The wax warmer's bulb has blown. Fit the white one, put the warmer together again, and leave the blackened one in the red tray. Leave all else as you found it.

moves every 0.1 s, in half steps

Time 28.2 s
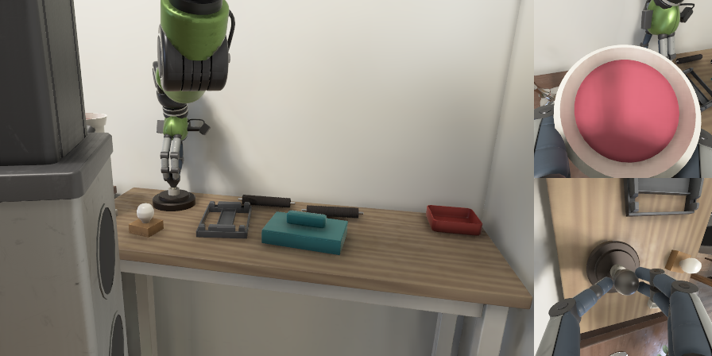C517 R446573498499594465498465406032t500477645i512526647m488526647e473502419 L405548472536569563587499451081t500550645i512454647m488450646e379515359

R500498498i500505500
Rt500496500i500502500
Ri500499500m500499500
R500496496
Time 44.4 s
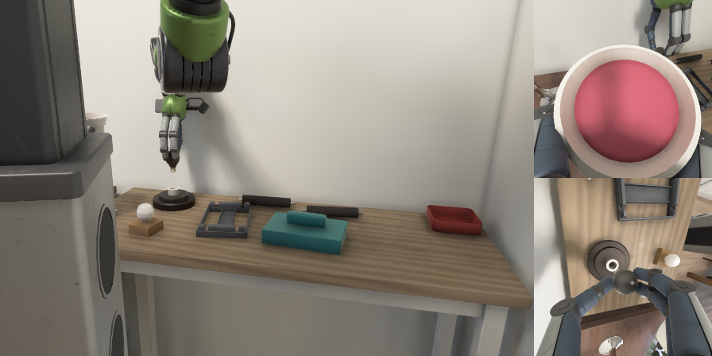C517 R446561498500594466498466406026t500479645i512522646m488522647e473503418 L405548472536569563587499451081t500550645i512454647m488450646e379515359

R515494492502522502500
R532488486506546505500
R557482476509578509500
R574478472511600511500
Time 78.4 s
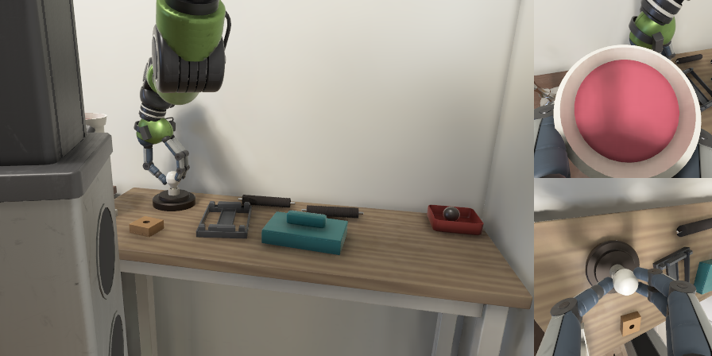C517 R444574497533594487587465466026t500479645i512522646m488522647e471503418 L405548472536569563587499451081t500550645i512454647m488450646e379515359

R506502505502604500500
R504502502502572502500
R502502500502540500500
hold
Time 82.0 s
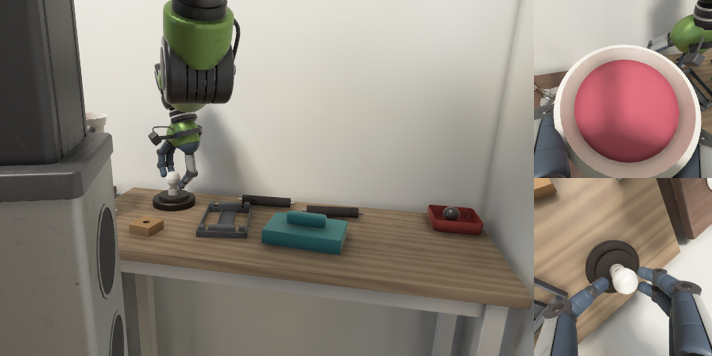C517 R447574496472594520424465555040t500471645i512528647m488528647e475506412 L405548472536569563587500451081t500550645i512454647m488450646e379515359

R503498506500362498500
R502498504500362498500
R501498506500366498500
R500498504500386500500
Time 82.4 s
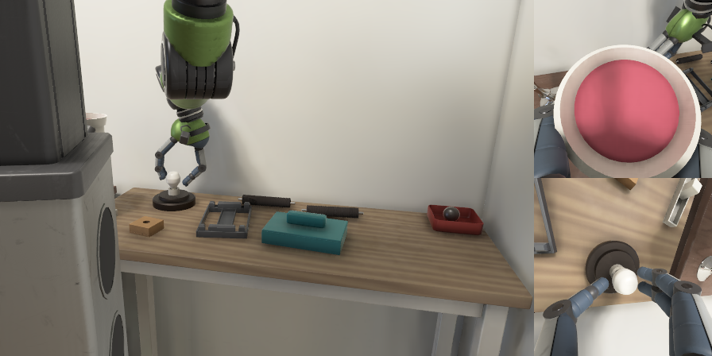C517 R447574497466594493408466483040t500471645i512528647m488528647e475505415 L405548472536569563587500451081t500550645i512454647m488450646e379515359

R500498504500410500500
R500498500500446500500
hold
R500498498502494500500
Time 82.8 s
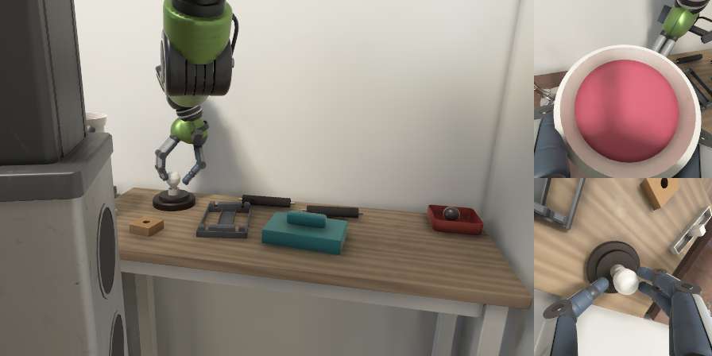C517 R447574497470594483418465455040t500471645i512528647m488528647e474504417 L405548472536569563587499451081t500550645i512454647m488450646e379515359

hold
hold
Rt500503501i500496500m500495500
Rt500504501i500495500
Ri500495500m500495500
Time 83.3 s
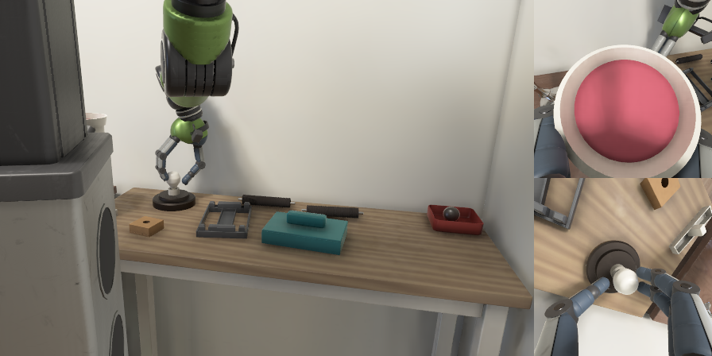C517 R447574497470594483418466455035t500473646i512526647m488525647e475504416 L405548472536569563587499451081t500550645i512454647m488450646e379515359

Rt500505500i500495500m500498500
Rt500506500i500500499m500500499
Rt500506500i500501500
Rt500501500i500499500m500499500
Rt500505498i500493499m500494499
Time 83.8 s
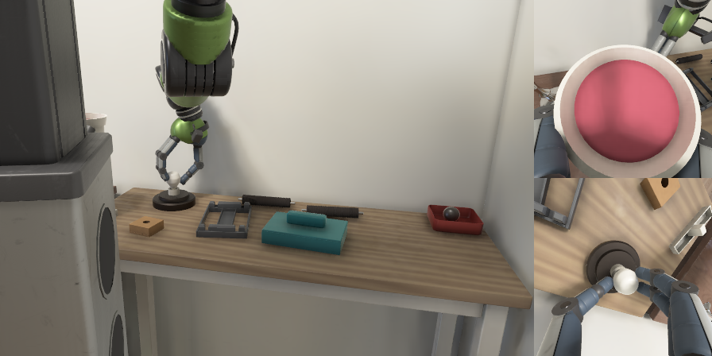C517 R447574497470594483418466455027t500479645i512524647m488524647e475504416 L405548472536569563587500451081t500550645i512454647m488450646e379515359

Rt500510496i500488497m500489498
R500498496t500513494i500486496m500487496
hold
R502500498t500513495m500488497
R502502498500504500500
R502502496500522500500m500489497
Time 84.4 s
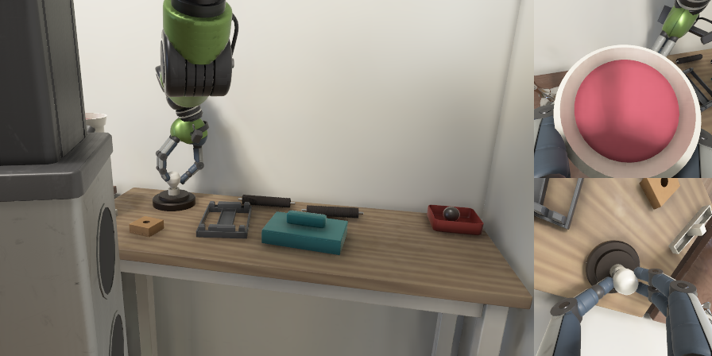C517 R447574497470594484417465456026t500480645i512523646m488523646e475504416 L405548472536569563587499451081t500550645i512454647m488450646e379515359

R503502494500548500500
R503502490500584500500
R503502488500614500500
R502502486500632498500
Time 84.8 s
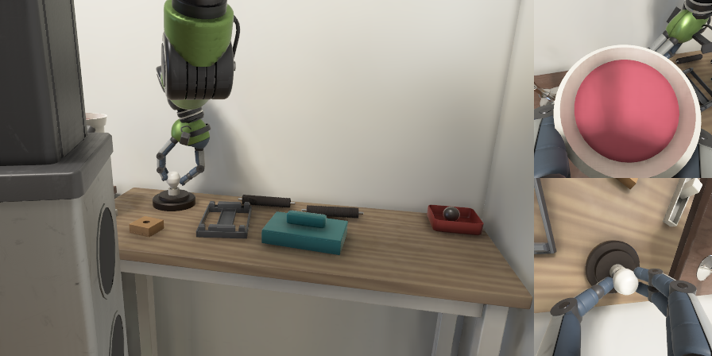C517 R447574497465594501406465501026t500480645i512523646m488523646e475505415 L405548472536569563587499451081t500550645i512454647m488450646e379515359

R498502486498638498500
R495502487498638498500
R495502489498638500500
R493502489498640500500
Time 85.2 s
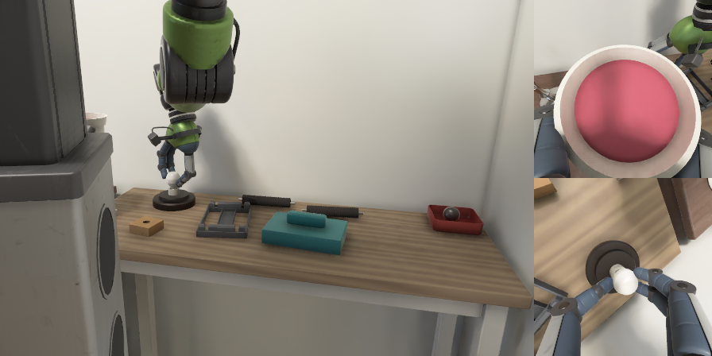C517 R446574496477594526437465569026t500480645i512523646m488522646e475506412 L405548471536569563587500451081t500550645i512454647m488450646e379515359

R491502491498640500500
R491502495498640500500
R490502497500638500500
R490502499500640500500
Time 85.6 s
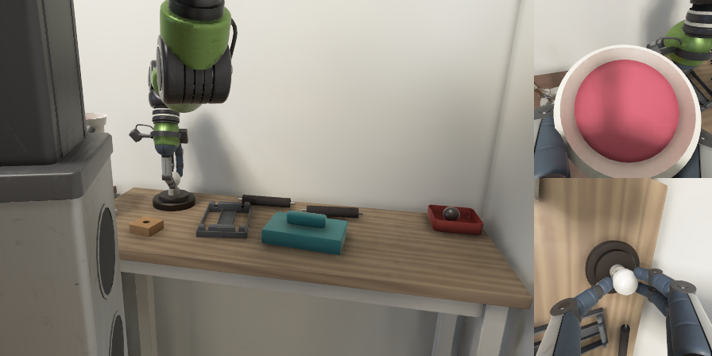C517 R445574495503594535508465593026t500479645i512522646m488522646e474506411 L405548471536569563587500451081t500550645i512454647m488450646e379515359

R490502501500640502500
R490502503500640502500
R491502505500640502500
R493502507500640502500
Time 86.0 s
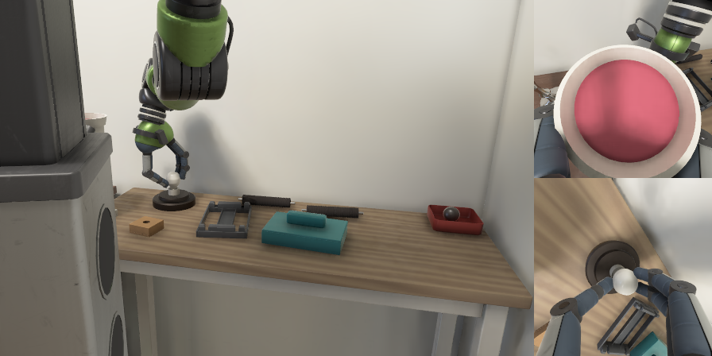C517 R444574496528594521574465558026t500479645i512523646m488522646e473505413 L405548471536569563587500451081t500550645i512454647m488450646e379515359

R495502507500640502500
R497502510502638502500
R501502510502638502500
R503502510502640500500
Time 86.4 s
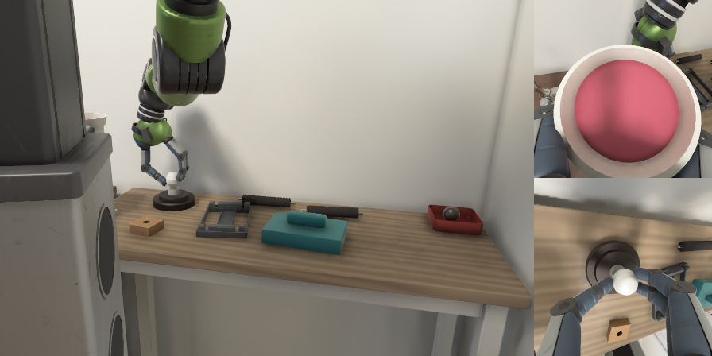C517 R444574497534594494593465485026t500479645i512522646m488522646e472503417 L405548471536569563587499451081t500550645i512454647m488450646e379515359

R505502509502636500500
R505502507502616500500
R506502505502590502500
R504502502502556500500
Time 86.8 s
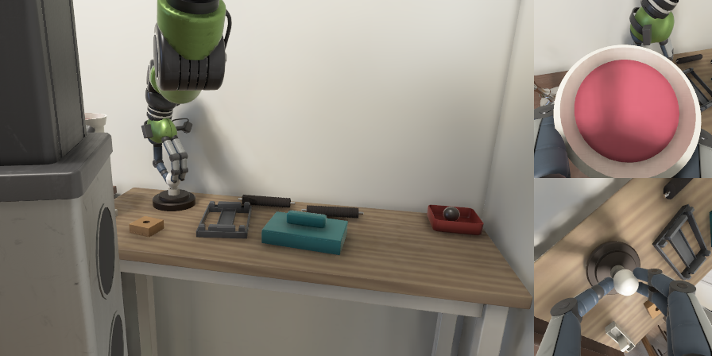C517 R445574498523594475564465432025t500480644i512522646m488524647e472502419 L405548472536569563587499451081t500550645i512454647m488450646e379515359

hold
Rt500511497m500486496
hold
hold
R498500496t500506498i500495499m500492498
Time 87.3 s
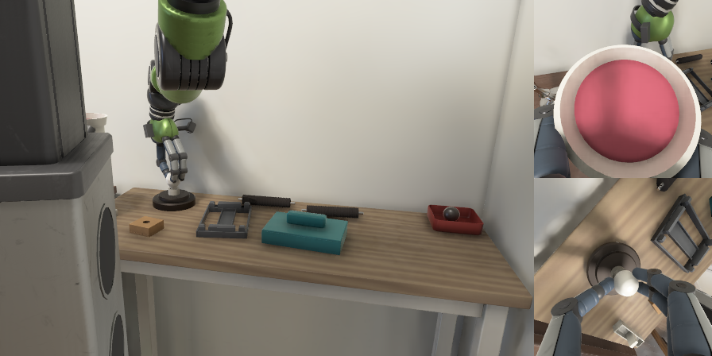C517 R445574498522594473560465427026t500480644i512521646m488525647e472502419 L405548472536569563587500451081t500550645i512454647m488450646e379515359

Rt500500499i500499500m500500501
R498498496t500498500i500501500m500502500
R499494494t500497500i500503500m500503500
R499476494t500496500i500504500m500504499
R501454490502500502500t500491500i500508500m500507499 L504496498
R513436475509500507500t500482500i500516500m500514499 L521496508
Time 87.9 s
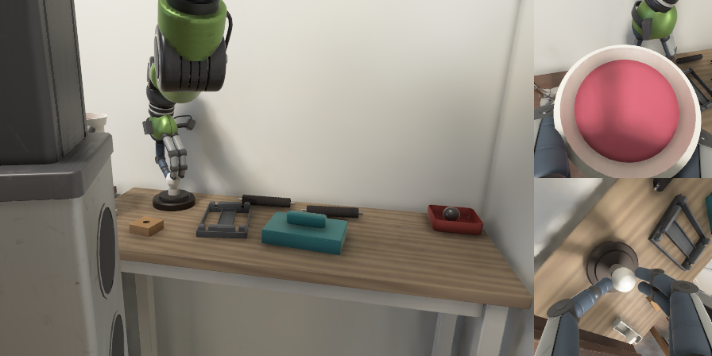C517 R445571498522594474559466427035t500475644i512526646m488529647e472503418 L405548472536569563587499451081t500550645i512454647m488450646e379515359

R528434453519500512500t500481501i500517500m500514500 L544496523
R545452421532502518500 L570496540
R558470398542500523500i500507500 L587494550
R568486381547500526500 L596494557
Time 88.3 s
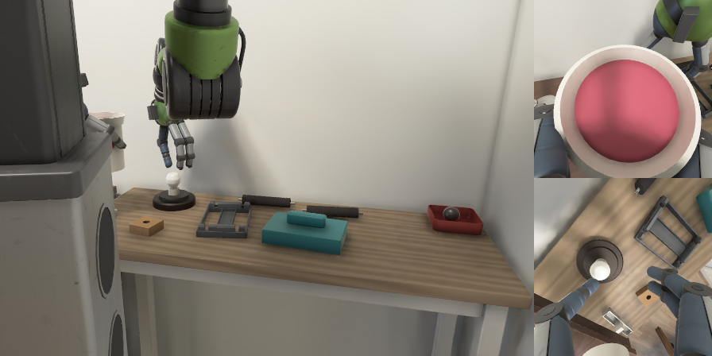C517 R450562487513599489562484423068t500457645i512542646m488542647e480512397 L415548478536569563587499451081t500550645i512454647m488450646e379514365

R570492377549500528500 L598494558
R569494377551500528500 L598496558
R564496383549500528500 L596496557
R554496401542500523500 L594498559
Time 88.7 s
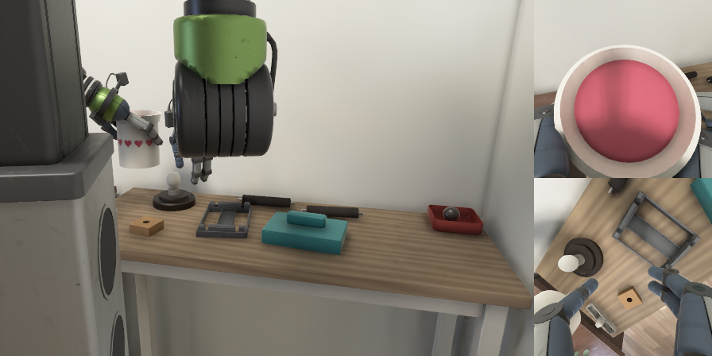C517 R462561468496598519562517424069t500456645i512542646m488543647e490514359 L432548488536569563587500451081t500550645i512454647m488450646e383512376

R541498424532502518500 L590502557
R525498455519502510500 L568518542
L543532525
L517530510
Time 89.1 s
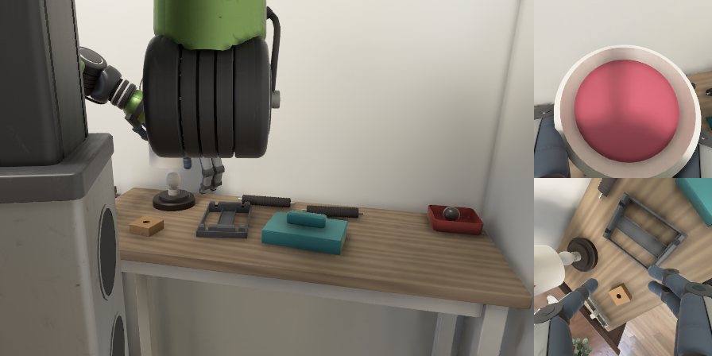C517 R467561458488594532559533427069t500456645i512542646m488543647e490509341 L445551496536569563587500451081t500550645i512454647m488450646e388508386

hold
L498502498
hold
hold
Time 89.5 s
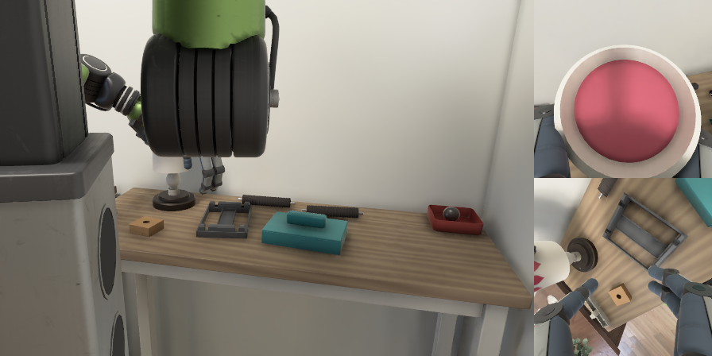C517 R467561458488594532559533427069t500456645i512542646m488543647e490509341 L446553497536569563587499451081t500550645i512454647m488450646e388508387

hold
hold
L498496498
L496494498
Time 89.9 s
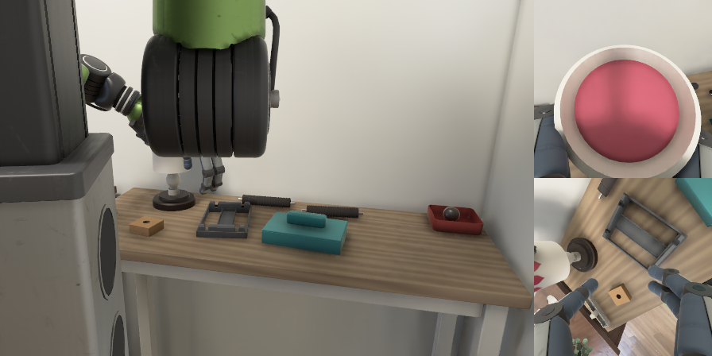C517 R467561458488594532559533427069t500456645i512542646m488543647e490509341 L446553497536569563587500451081t500550645i512454647m488450646e388508387

hold
hold
hold
L500516498
L500536500
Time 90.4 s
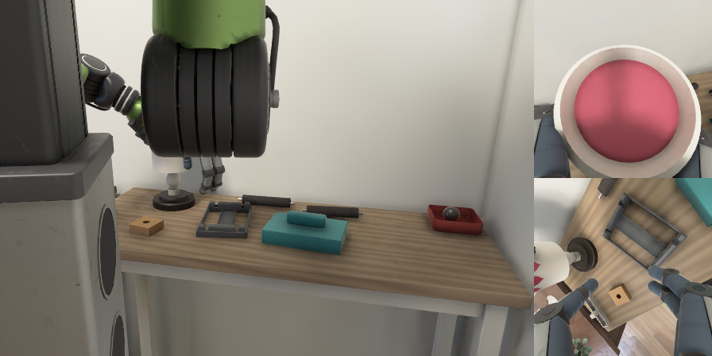C517 R467561458488594532559533427069t500456645i512542646m488543647e490509341 L446554497536569563587500451081t500550645i512454647m488450646e388508387

L500554500
L500556500
L500554498
L498550496
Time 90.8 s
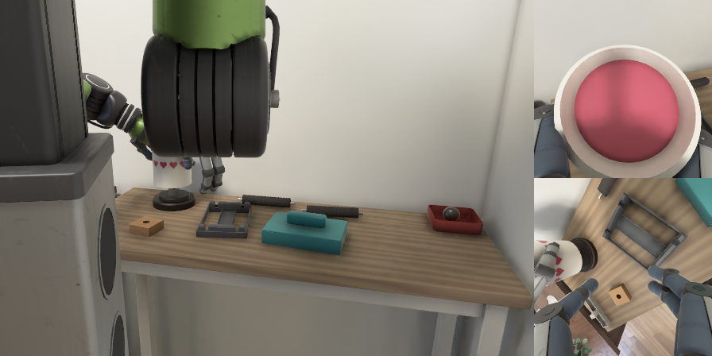C517 R467561458488594532559533427069t500456645i512542646m488543647e490509341 L446564498536569563587500451081t500550645i512454647m488450646e389507389

L498540496
L498530496
L498520498
L498516498
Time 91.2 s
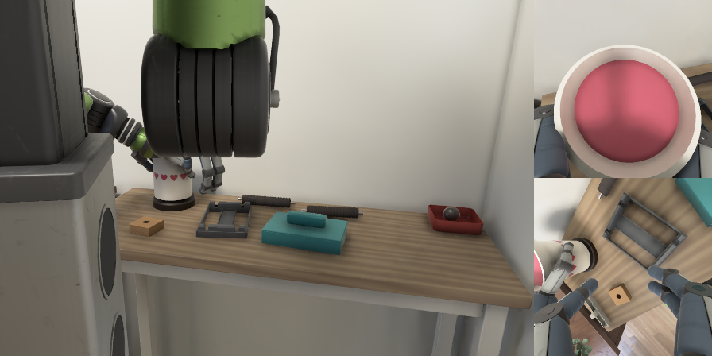C517 R467561458488594532559533427069t500456645i512542646m488543647e490509341 L446570498536569563587500451081t500550645i512454647m488450646e389506391

L498510496
hold
hold
hold
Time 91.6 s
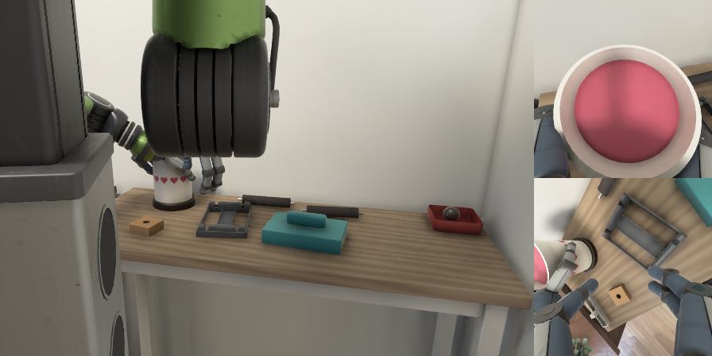C517 R467561458488594532559533427069t500456645i512542646m488543647e490509341 L446572498536569563587500451081t500550645i512454647m488450646e389506392

hold
L500502498t500481499i500512498m500516499
Lt500494500i500504499m500505500
Lt500501500i500499500m500499500
Lt500502500i500498501m500498500
Lt500503500i500497500m500497500
Lt500504500i500496500m500496500
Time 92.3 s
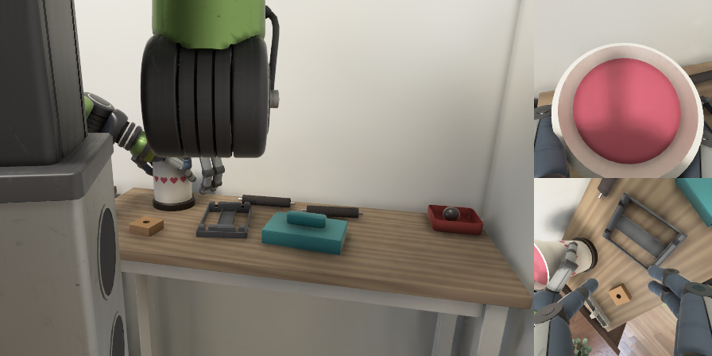C517 R467561458488594532559533427069t500456645i512542646m488543647e490509341 L446572497536569563587499451087t500553645i512450647m488447646e390506392

Lt500512500i500486500m500489500
Lt500510500i500484500m500491500
Lt500507500i500485499
Li500491499
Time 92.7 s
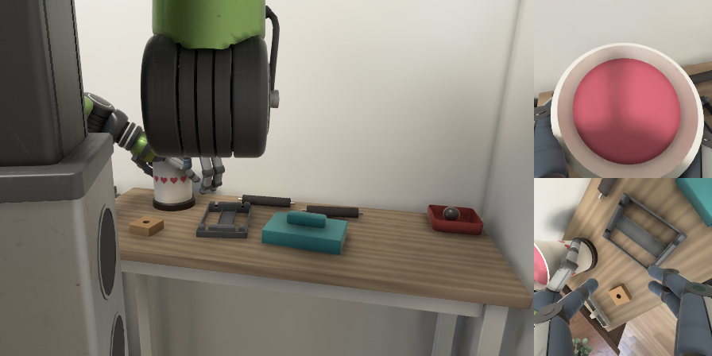C517 R467561458488594532559533427069t500456645i512542646m488543647e490509341 L446572497536569563587499451110t500563645i512434646m488438646e390506392

L498496496i500495499
L490480483i500502500
L480460463i500505500
L468440444i500506501
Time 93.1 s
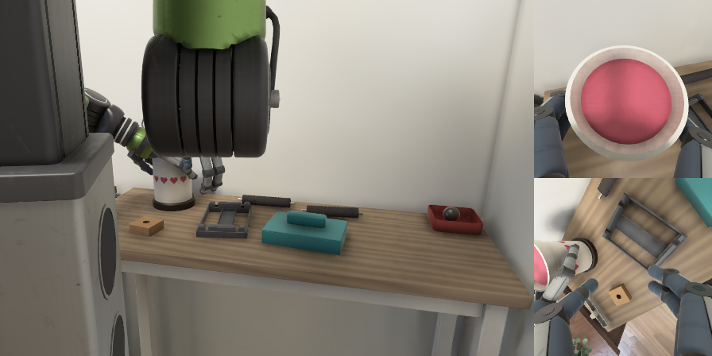C517 R467561458488594532559533427069t500456645i512542646m488543647e490509341 L444568494536569563587500451110t500563645i512435646m488438646e388508388

L461428433
L460424429
L460424429i500501500
L465432438
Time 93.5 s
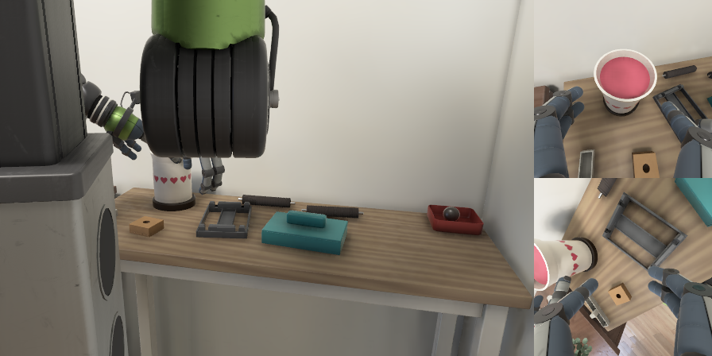C517 R467561458488594532559533427069t500456645i512542646m488543647e490509341 L437555482536569563587500451108t500563645i512438647m488438646e384513373

L470444448
L482466468
L492482483
hold
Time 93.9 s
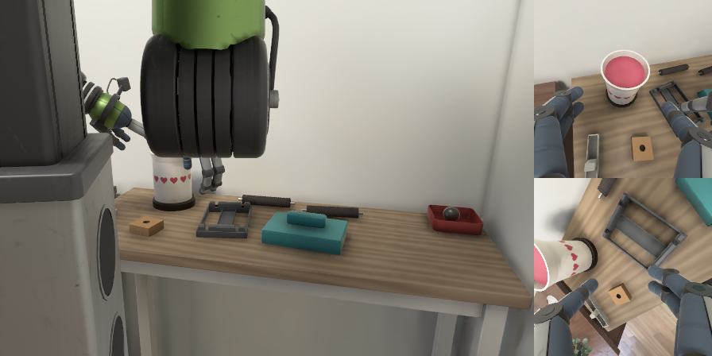C517 R467561458488594532559533427069t500456645i512542646m488543647e490509341 L434550477536569563587500451108t500563645i512438647m488438646e382514366

hold
hold
hold
hold
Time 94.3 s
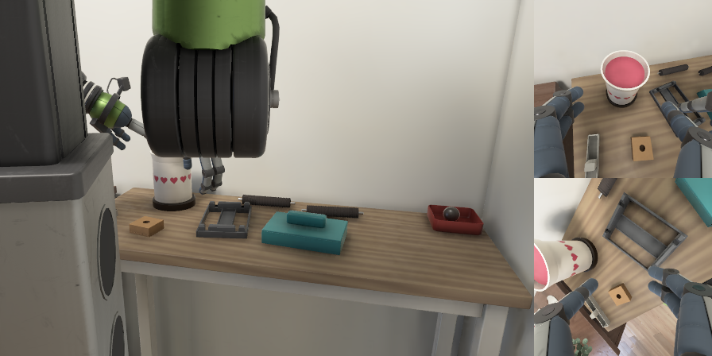C517 R467561458488594532559533427069t500456645i512542646m488543647e490509341 L434550477536569563587500451108t500563645i512438647m488438646e382514366

hold
hold
hold
hold
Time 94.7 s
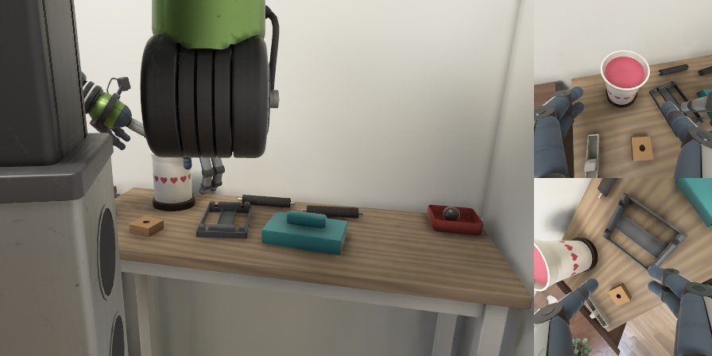C517 R467561458488594532559533427069t500456645i512542646m488543647e490509341 L434550477536569563587500451108t500563645i512438647m488438646e382514366

done
